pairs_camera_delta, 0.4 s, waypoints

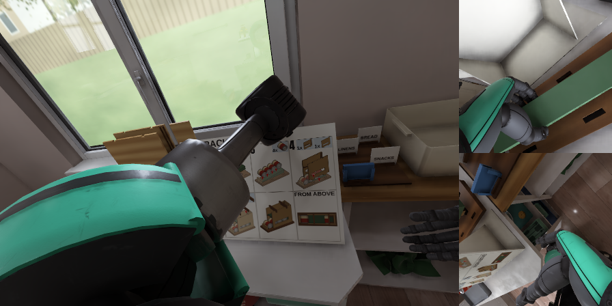R 347 138 367, -87 24 44, 50 53 69, 96, tips 15 -12 123, 21 106 124, 4 106 125, -13 107 122, -28 104 102. L 177 22 719, 32 66 68, 22 -75 63, 48, tips 14 -13 125, 20 -76 125, 5 -76 126, -12 -76 121, -28 -72 110. Base. Head 63 27. Camera 519, -26 -80 -54

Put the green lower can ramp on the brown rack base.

R: position x=+0 y=+0 z=-1 rotation rx=+0.1 ry=+0.1 rz=-0.2 thumb thumb_x=+0 thumb_y=+0 thumb_z=+0 | L: position x=-1 y=+6 z=+4 rotation rx=-0.7 ry=+0.6 rz=+0.4 grip=-14 thumb thumb_x=-1 thumb_y=-23 thumb_z=-4 index index_x=+1 index_y=+14 index_z=-3 middle middle_x=-1 middle_y=+8 middle_z=-2 ring ring_x=+0 ring_y=+3 ring_z=-1 little little_x=+1 little_y=+2 little_z=+0 | base forward=+0 left=+0 turn_left=+0.0 | head pan=-0.4 tilt=+0.0
